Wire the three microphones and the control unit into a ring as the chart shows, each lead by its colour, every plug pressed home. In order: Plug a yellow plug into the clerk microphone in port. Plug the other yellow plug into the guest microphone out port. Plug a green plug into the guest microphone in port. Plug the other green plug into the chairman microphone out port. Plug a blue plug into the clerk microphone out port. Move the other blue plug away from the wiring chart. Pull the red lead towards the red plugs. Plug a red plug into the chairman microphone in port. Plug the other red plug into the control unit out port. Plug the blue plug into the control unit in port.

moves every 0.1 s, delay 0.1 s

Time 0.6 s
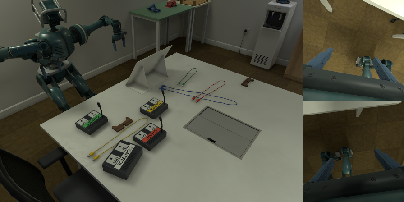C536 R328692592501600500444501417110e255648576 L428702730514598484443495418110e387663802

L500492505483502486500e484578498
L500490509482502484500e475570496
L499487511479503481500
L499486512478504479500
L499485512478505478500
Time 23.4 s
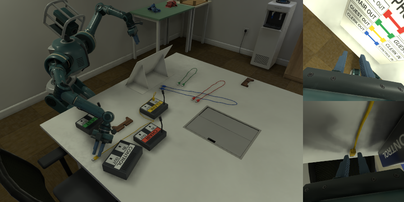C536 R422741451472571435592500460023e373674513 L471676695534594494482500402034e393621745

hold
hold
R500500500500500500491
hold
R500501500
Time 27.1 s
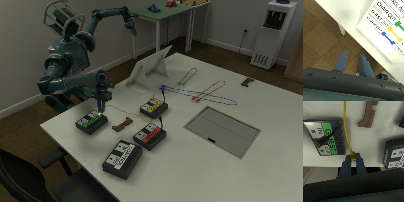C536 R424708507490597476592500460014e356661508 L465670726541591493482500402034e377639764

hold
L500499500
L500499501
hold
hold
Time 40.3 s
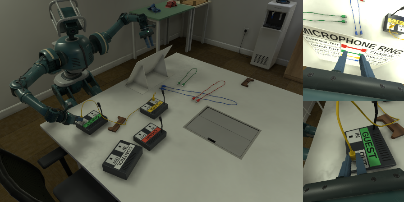C536 R388730517546565561581499441014e304678526 L497669661532591472434500425034e442639738

hold
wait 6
R500518500495501505500
R501518500493501506500
hold
R500517500496500504500
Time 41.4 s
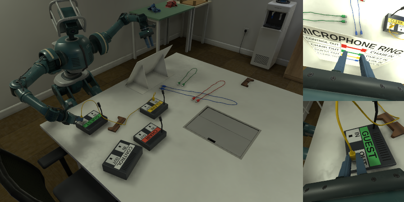C536 R388731517544567559581499441014e303677526 L497670661532591472434500425034e442639738

hold
hold
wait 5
R500513500
R500509500
R500505500
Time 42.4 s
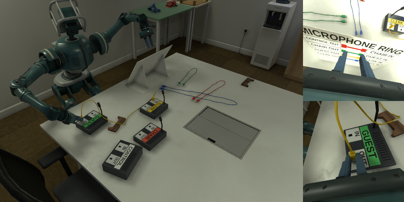C536 R388731517543569558581499441014e303677526 L497670661532591472434500425034e442639738

R500501500
R500500500
hold
hold
R500500499505500497500e502500500
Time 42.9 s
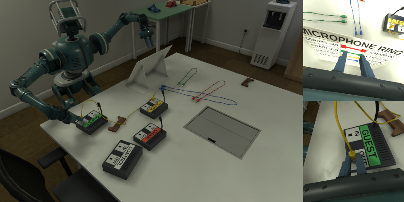C536 R388731517542570557581500441014e303676526 L498670661532591473434500425034e442639738

R499500498510500493500
R499500497512500491500
R499502497511500492500
R499505498507500495500
R500509499
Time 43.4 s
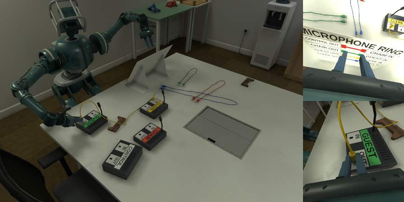C536 R387731517549555567581500441014e305679526 L498670661532591472434500425034e443639738

R500511499
R500514499
hold
hold
hold
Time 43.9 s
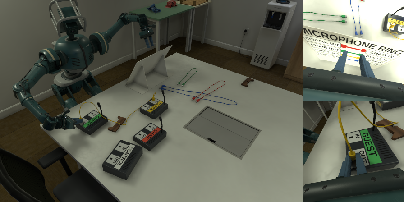C536 R387733516550552569581500441014e306681526 L498670661532591472434500425034e443639738

R500504499
R500499499
hold
R500498499
hold
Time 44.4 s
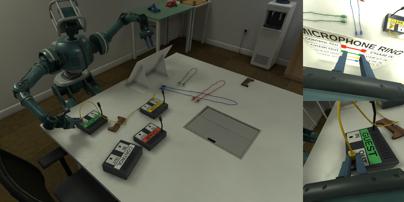C536 R387733516550553569581500441014e306681526 L498670661532591473434500425034e443639738

hold
R500499499500500499510
R500499499500500499504
hold
hold
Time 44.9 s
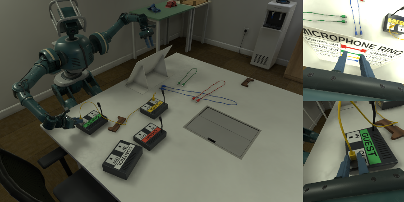C536 R387732516550553568581500441018e305681526 L498670661532591473434500425034e443639738

R500501500500500500514
hold
hold
R500501501
hold
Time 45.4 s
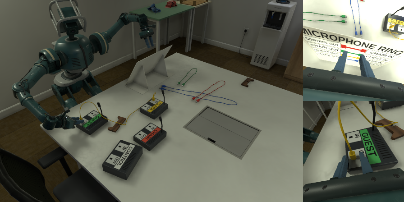C536 R387733516550553568581500441032e306681526 L498670661532591473434500425034e443639738

hold
hold
R493492490
R486482480500500500503
R484470479
R488463486499498500500
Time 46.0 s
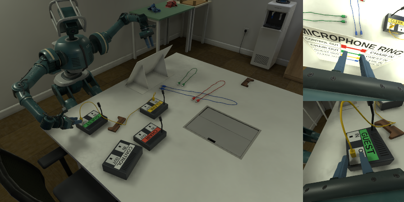C536 R384729512550553568581500441032e305680526 L498670661532591473434500425034e443639738

R492456498497492501500
R496456509494484502500
R498462517492477503500
R499470520490473502500e522479498
R499474521490472501500
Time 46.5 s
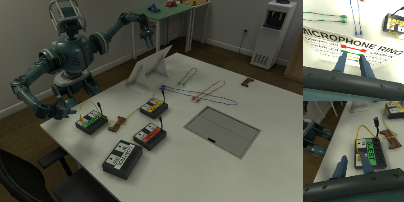C536 R380709512535559573591498458035e308672525 L498670661532591473434500425034e443639738

R499475520490472500500
R499476519490472498500
R500476519490472497500e516482502
R500476517490472496500e515470505
R500477515491472495500e513461509
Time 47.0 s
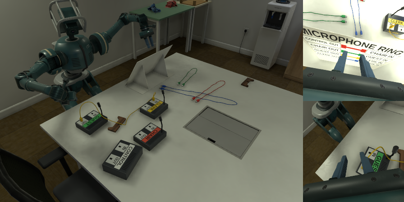C536 R380695523499573569599493508035e318663525 L498670661532591473434500425034e442639738

R501479513492472494500e513460511
R501481511493472493500e511465512
R501483508494472492500e509471512
R501485506495472491500e507476511
R502487504496471490500e505481509
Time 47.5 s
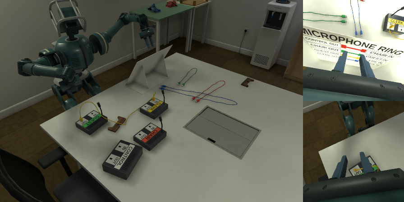C536 R381684529476584549578486562035e325642532 L498670661532591473434500425034e442639738

R502489503497471490500e503486507
R502491501498471490500e501491505
R502493498499471489500e500494503
R502494496500471489500e499497502
R502496495502471489500e499500500
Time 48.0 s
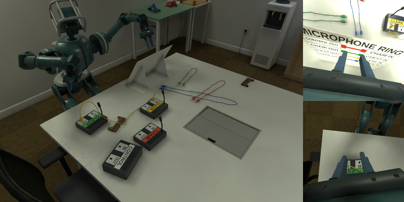C536 R382678530472591530532479592035e325637534 L498670661532591473434500425034e443639738

R502498493503471490500e499500500
R502500491504471490500e498496502
R502500491505471490500e499498501
R502500491506470491500e500501499
R501500491507470492500e501499501
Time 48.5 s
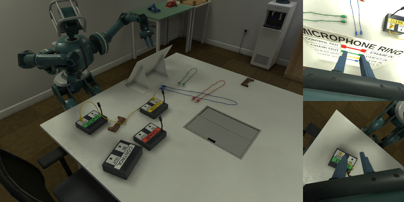C536 R383678526475594522483473595035e325636535 L498670661532591473434500425034e442639738

R501500491508470493500e503499501
R501500492509470493500e505503499
R501500493509472494500e506503499
R500500495506482497500
hold
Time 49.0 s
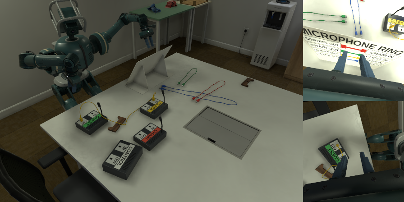C536 R383678522475594522434467567035e327637534 L498670661532591473434500425034e442639738

hold
R500500500500500500500
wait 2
B501502501
B502504502
B503508503
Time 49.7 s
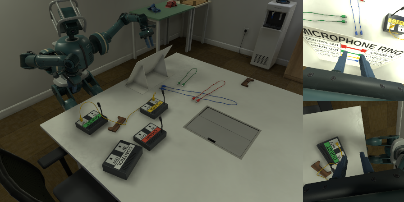C536 R384678521474594523430466562035e328637535 L498670661532591473434500425034e443639738

B504512504
B505515506
B506518507
B507521508
B508524509
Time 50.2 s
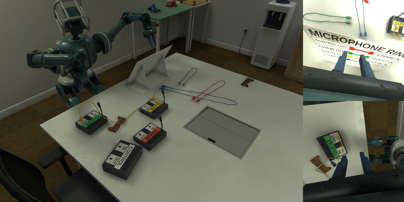C536 R393678526474594522428466561035e336637538 L504670668532591473436500423034e447639743

B510527510
B511530511
B511532511
B511534512
B512536513
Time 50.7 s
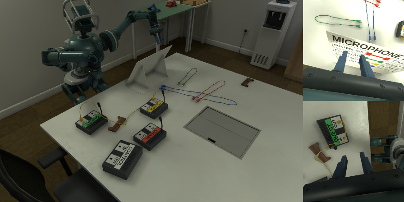C536 R412678536473594521426466558035e353637545 L518670682533591474439500421034e457639755

B513537514
B513538514
B513540515
B514541515
B514541515
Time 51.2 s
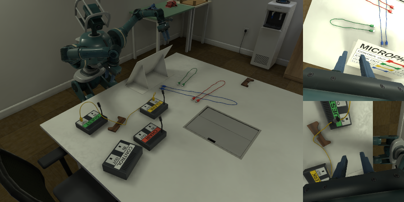C536 R436678550472594520423466554035e376637556 L534670702535591476443500418034e469639771

B514541515
B514541515
B514541515
B514540515
B513539515
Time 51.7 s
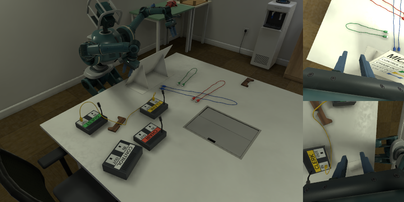C536 R461678567471594518421465550035e401637569 L551670723536591478447500415034e482639789

B513537514
B512535513
B512534512
B511532512
B510530511
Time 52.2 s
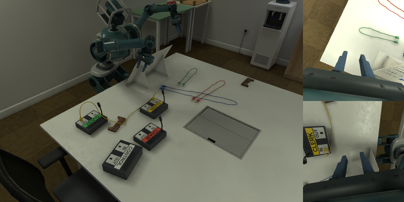C536 R483678583470594517418466546035e423637582 L564670743537591480452500413034e493639806

B509527510
B508524509
B508521508
B507518507
B506516505
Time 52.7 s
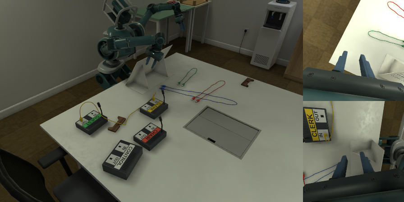C536 R497678594469594516417466543035e438637592 L573670757537591481455500411034e500639818

B504512504
B503509503
B501505502
hold
hold
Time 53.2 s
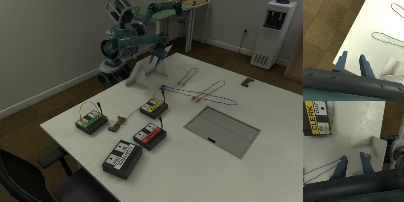C536 R502678599469594515416466542035e444637597 L577670763538591482456500410034e503639823

hold
hold
hold
L493510493496507494500
L485519485493514488500
L482522481491517487500e511586521
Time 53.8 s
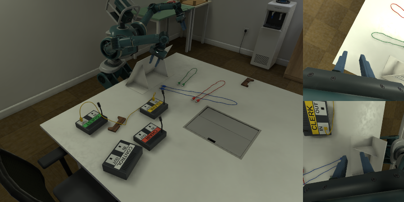C536 R502678598469594516416466542035e444637597 L575671762540589479453500412034e503643825

L485516481493515489500e526597504
L488513483494512492500e530596486
L489512487494509493500e520576480
L489512490494509494500e506556484
L487514487494509494500e496544489
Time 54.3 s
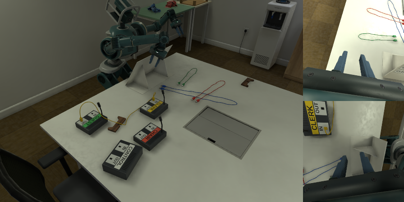C536 R502678598469594515416465542035e444637597 L568680754548576457433500426034e513688825

L481519472493510493500
L478521461493509494500e498538483
L484512466497503498500e506511490
L493503476501497502500
L498499483504494504500
